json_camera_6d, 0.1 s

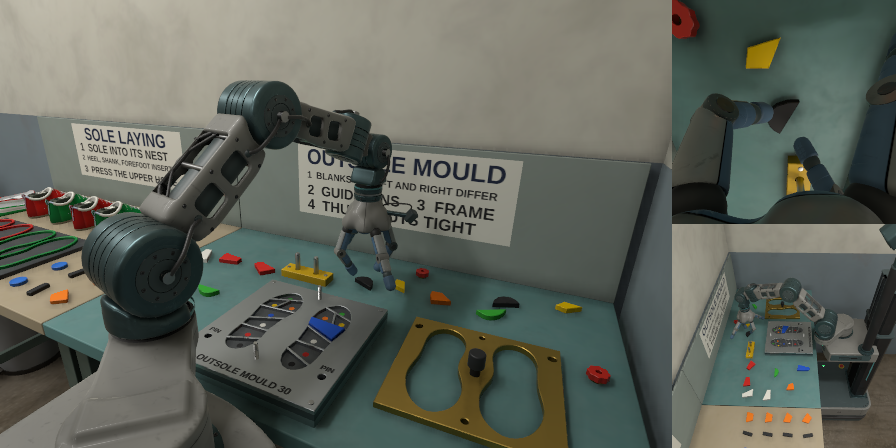R 67 95 915, 0 94 33, -94 11 -31, 40, tips 0 -29 157, 124 0 139, 0 30 157, -124 0 138. Base. Camera 450, 0 -94 -34
{"arm": {"position": [0.067, 0.095, 0.915], "rotation": [0.328, 0.317, -0.890, -0.945, 0.105, -0.310], "gripper": 0.040, "thumb": [0.000, -0.029, 0.157], "index": [0.124, 0.000, 0.139], "middle": [0.000, 0.030, 0.157], "ring": [-0.124, 0.000, 0.138]}, "base": [0.000, 0.000, 0.000]}

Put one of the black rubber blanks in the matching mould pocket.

{"arm": {"position": [0.069, 0.106, 0.925], "rotation": [0.390, 0.315, -0.865, -0.921, 0.133, -0.367], "gripper": 0.040, "thumb": [0.000, -0.029, 0.157], "index": [0.123, 0.000, 0.138], "middle": [0.000, 0.029, 0.157], "ring": [-0.124, 0.000, 0.138]}, "base": [0.000, 0.000, 0.000]}
